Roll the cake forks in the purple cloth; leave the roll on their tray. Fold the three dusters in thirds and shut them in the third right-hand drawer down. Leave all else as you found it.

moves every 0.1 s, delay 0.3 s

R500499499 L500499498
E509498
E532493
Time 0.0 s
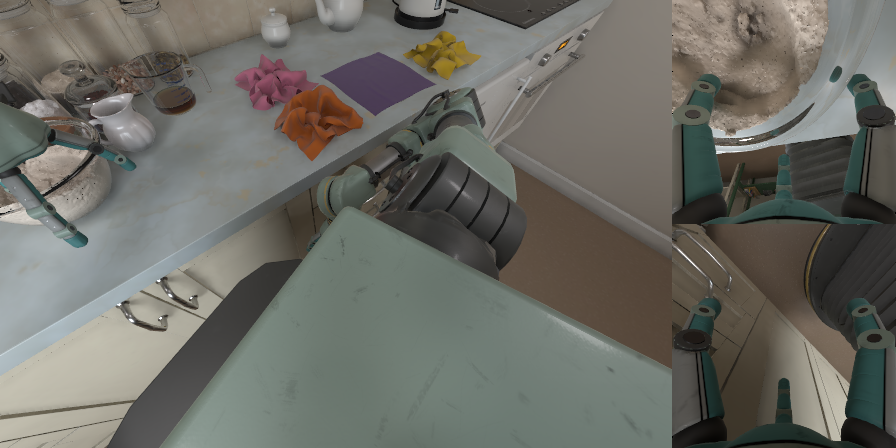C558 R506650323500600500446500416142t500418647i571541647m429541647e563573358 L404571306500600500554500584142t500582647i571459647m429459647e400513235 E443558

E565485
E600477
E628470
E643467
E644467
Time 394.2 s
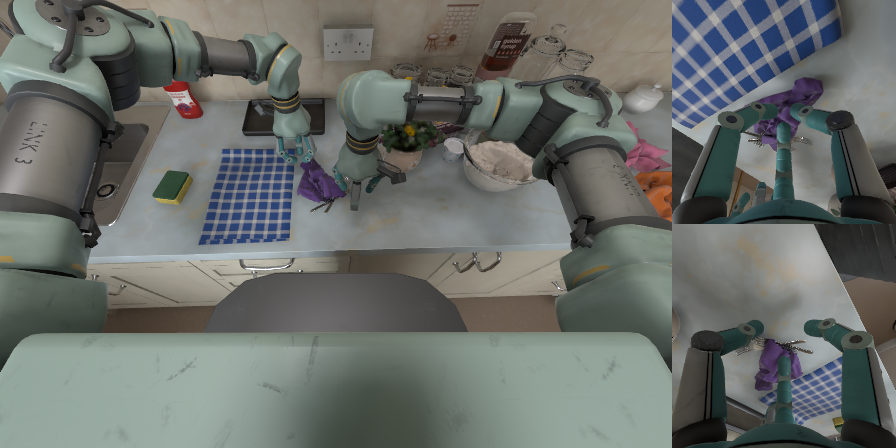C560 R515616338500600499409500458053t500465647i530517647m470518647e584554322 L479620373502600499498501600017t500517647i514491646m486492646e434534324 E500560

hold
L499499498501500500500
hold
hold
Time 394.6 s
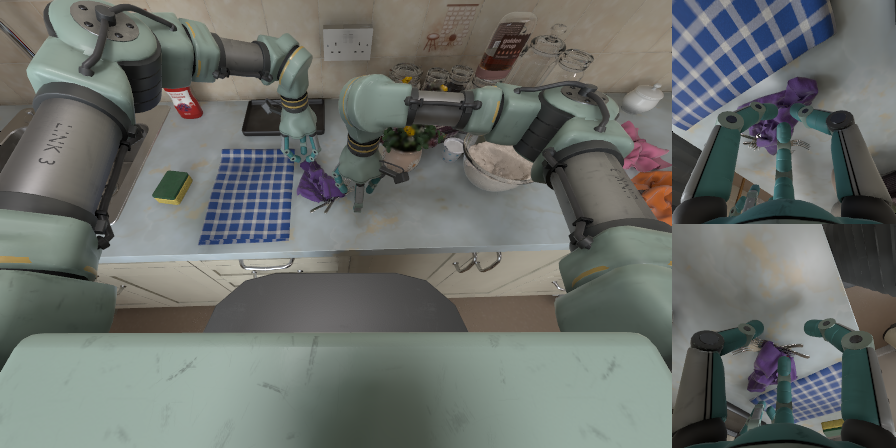C560 R516617338500600499412500453053t500465647i530517647m470518647e584555322 L480620374500600499499501600017t500517647i514491646m486492646e437534324 E500560

hold
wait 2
R499498498 L499498498
L498498498
R499499499
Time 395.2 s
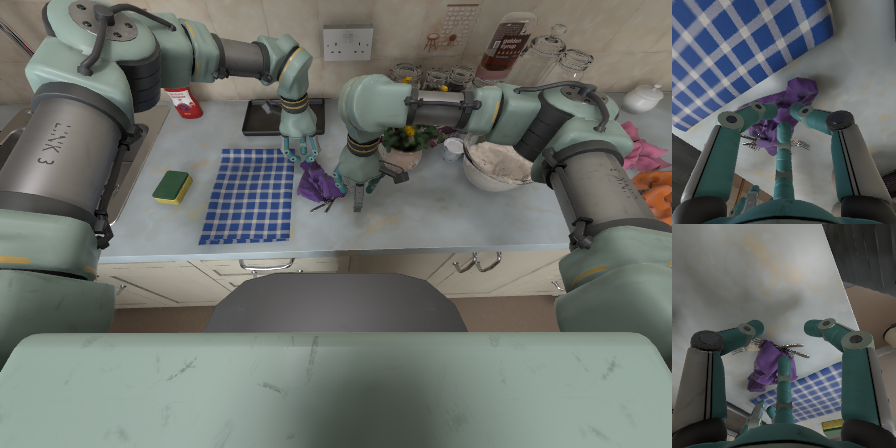C560 R516617338500600499412500453053t500465647i530517647m470518647e584555322 L480620374500600500500500600017t500517647i514491646m486492646e437534324 E500560

R499499499 L499499499
hold
hold
L500501500500499500500t500502500i503499500m498499500
L501504502500498500500t500508500i508496500m493496500
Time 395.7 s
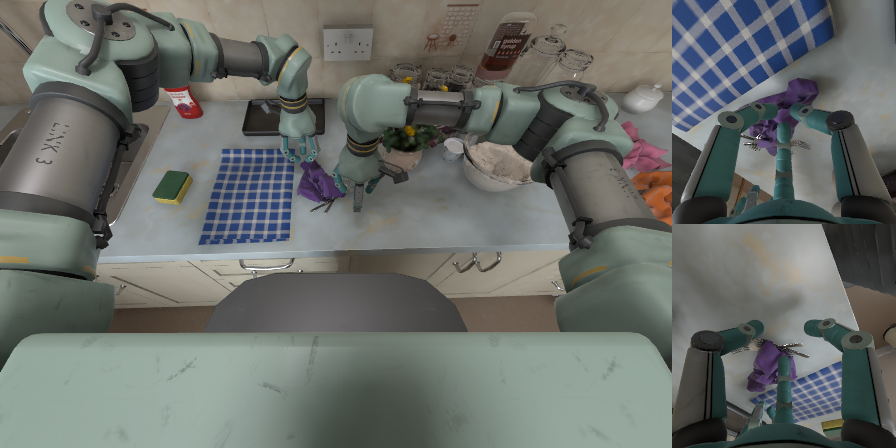C560 R515617338500600499412500453053t500465647i530517647m470518647e584555322 L480620374500600500499500600017t500517647i514491646m486492646e437534324 E500560

L501508505500496500500
L502511507500494500500
L502513509500493500500
L502513509500493500500
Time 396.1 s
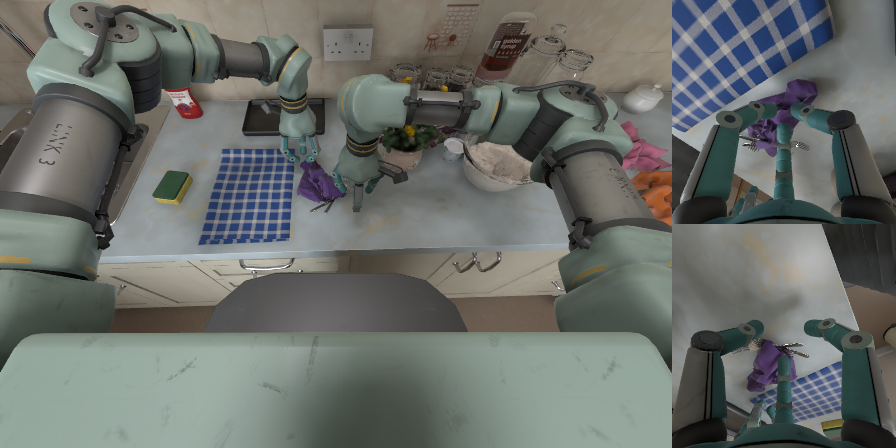C560 R515617338500600499412500453053t500465647i530517647m470518647e584555322 L480622375500600500497500600029t500523647i520489646m481489646e438536325 E500560

L502513510501493500500
L502513509501493500500
L502510507501494500500
L501508505500496500500
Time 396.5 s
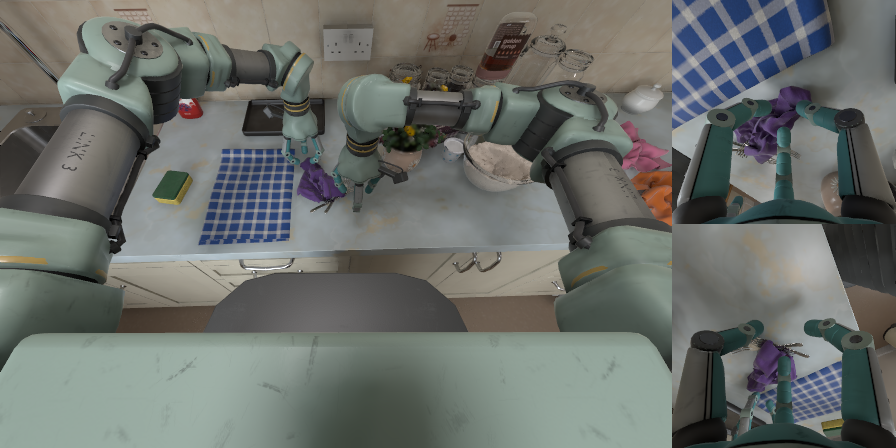C560 R515617338500600499412500453053t500465647i530517647m470518647e583555322 L481627379500600499489501599034t500525647i522487646m479488646e442541325 E500560

hold
L500501500500499500500
hold
hold
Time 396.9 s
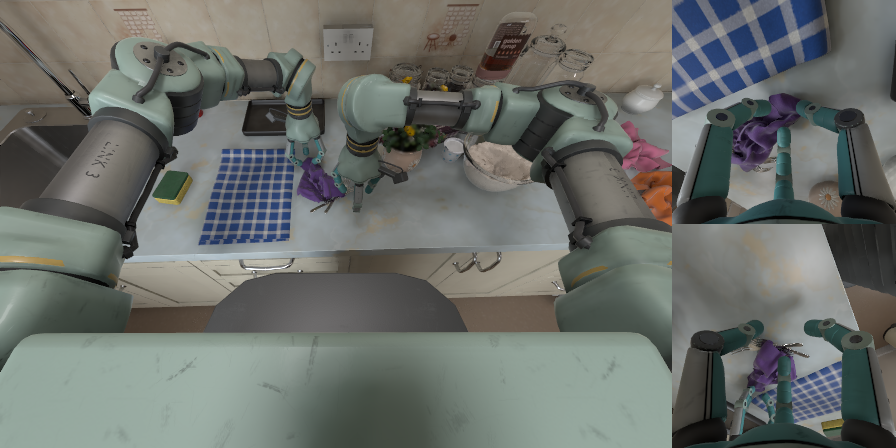C560 R515617338500600499412500453053t500465647i530517647m470518647e583555322 L481630382500600500483501599034t500525647i522487646m479488646e446545326 E500560

hold
L499499498
L499501498
L499504498
L499505497
L500506497
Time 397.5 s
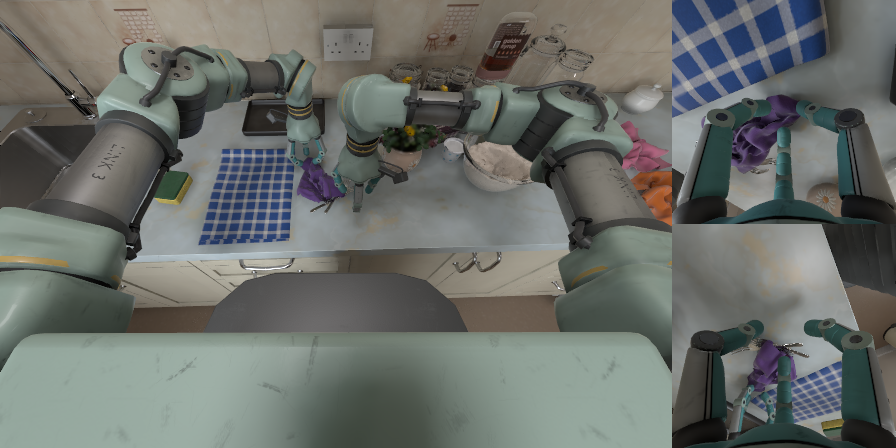C560 R515617338500600499412500453053t500465647i530517647m470518647e583555322 L481631382500600500483500599034t500525647i522487646m479488646e446546326 E500560

L500505497
L499506497
L499506497
hold
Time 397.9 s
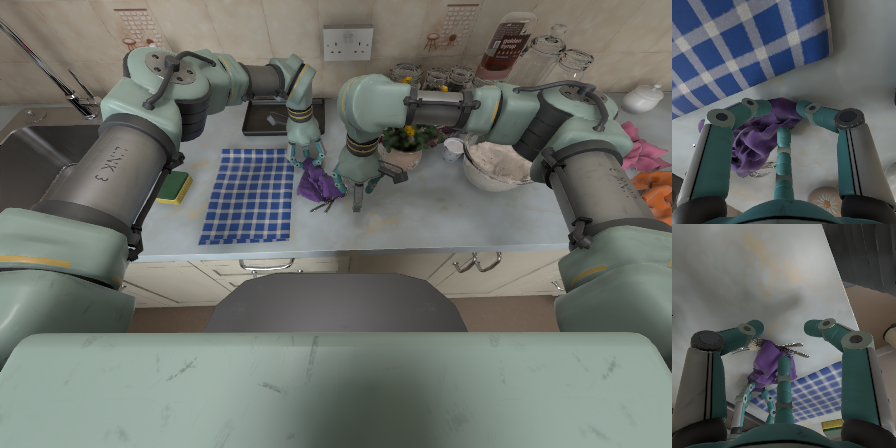C560 R515617338500600499412500453053t500465647i530517647m470518647e584555322 L481633382500600500483500599034t500525647i522487646m479488646e446547326 E500560

L499502498
L500499498
hold
hold
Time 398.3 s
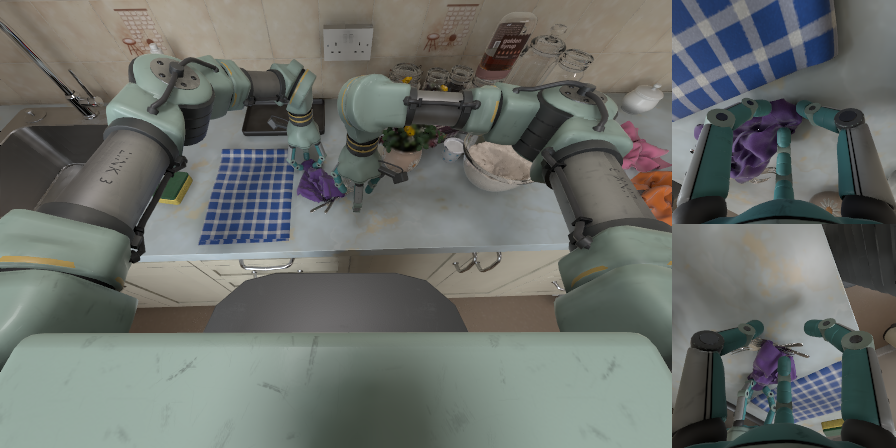C560 R515617338500600499412500453053t500465647i530517647m470518647e584555322 L481635382500600500483500599034t500525647i522487646m479488646e447549326 E500560

hold
L499499498
L499500498
L499502498m499500501
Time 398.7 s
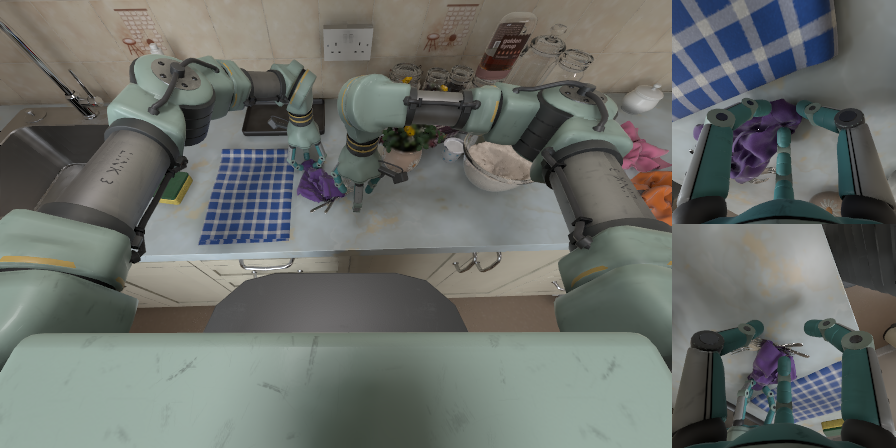C560 R515617338500600499412500453053t500465647i530517647m470518647e583555322 L481635382500600500483500599034t500525647i522487646m479488646e447549326 E500560

L500503498
L500503498
Lm498499501
hold
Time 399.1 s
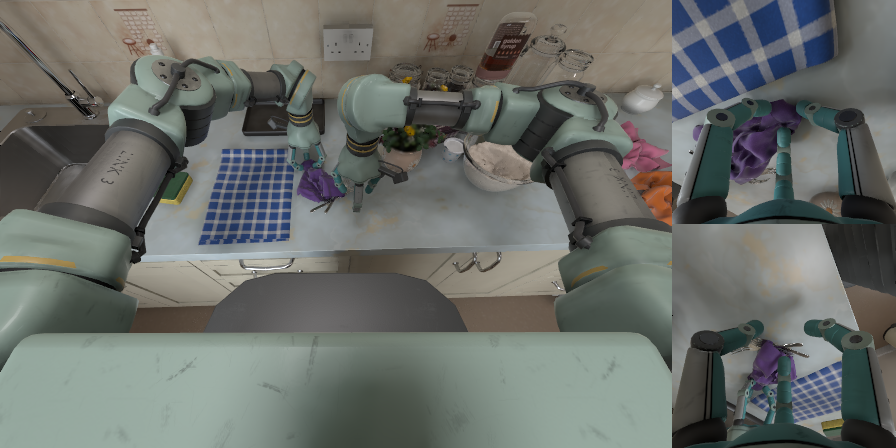C560 R515617338500600499412500453053t500465647i530517647m470518647e583555322 L481635382500600500483500599033t500525647i522487646m480488646e447549326 E500560

Lm497499501
Lm496499501
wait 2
Lm496500502
Lt500501500
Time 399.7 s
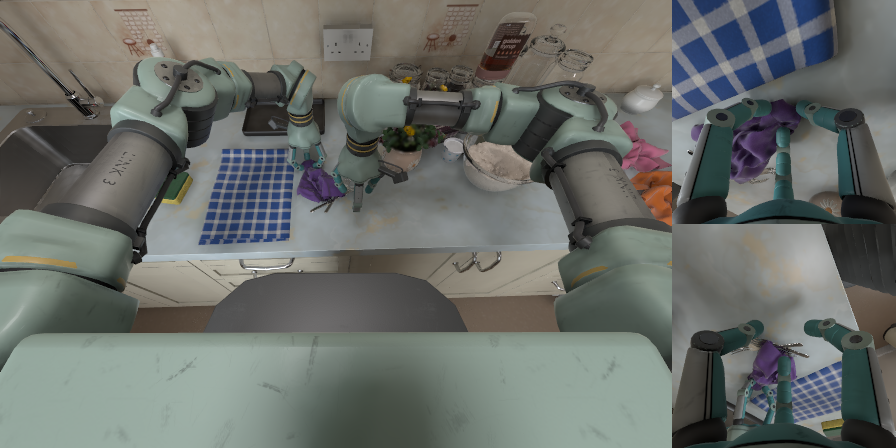C560 R515617338500600499412500453053t500465647i530517647m470518647e583555322 L481636382501600500483500599033t500525647i522487646m480487646e447550326 E500560

Lm495500503
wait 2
L499503497t500498500i499501500m497500502
Lt500495500i496502500m503503501
Lt500495500
L498502498t500495500i496502500m504502500
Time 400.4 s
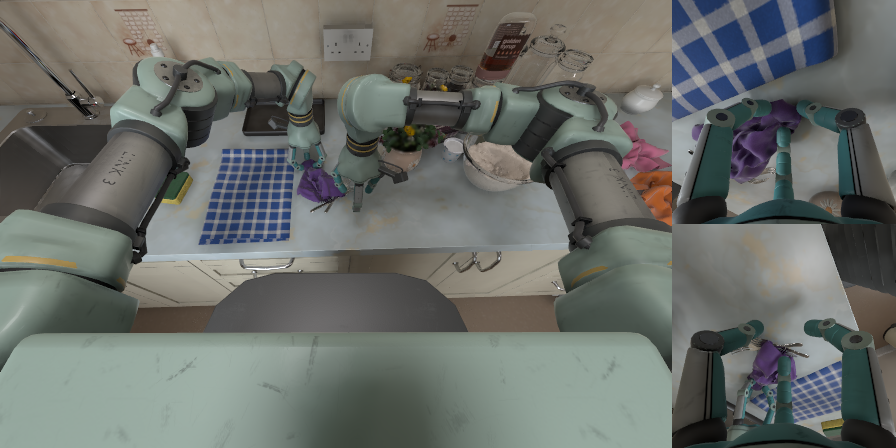C560 R515617338500600499412500453053t500465647i530517647m470518647e583555322 L481635382501600500483500599032t500524647i521488646m480488646e447550326 E500560

Lt500495500i496502500m504502500
Lt500495500i496502500m504502500
Lt500494500i496503500
L498502497t500494500i496503500m503502501
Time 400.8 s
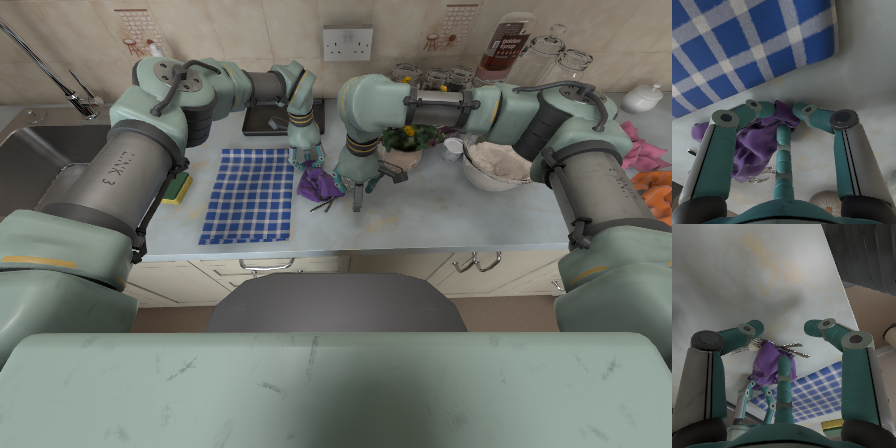C560 R515617338500600499412499453053t500465647i530517647m470518647e583555322 L481635382501600500483500599022t500519647i517490647m484490646e447550326 E500560

Lt500494500i495503500m503502501
Lt500494500i495502500m503503501
L498503498t500493499i494503499m499500500
Lt500493499i494503499
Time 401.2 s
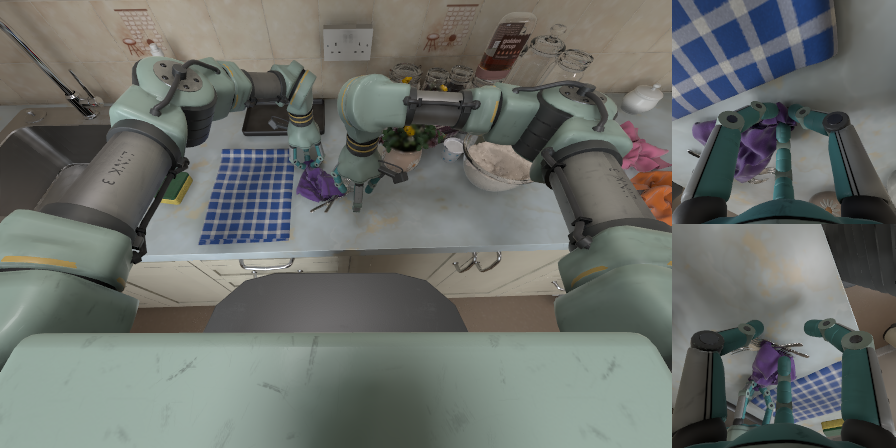C560 R515617338500600499412500453053t500465647i530517647m470518647e583555322 L482635382501600500483500599013t500513647i514493647m487492646e447549326 E500560

L498503498t500493499i493503499
Lt500493499i494503499
Lt500498499i496503499
Lt500488493i485509491m512508494
